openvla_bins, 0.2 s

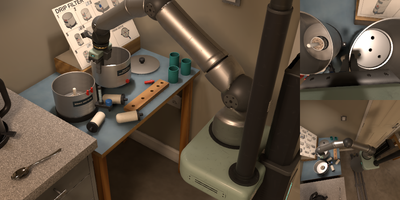R -221 -132 1620, -12 75 65, 46 -54 71, 4. Base. Camera 1809, -1 -79 -61

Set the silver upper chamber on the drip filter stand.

124 97 98 128 128 128 0 128 128 128
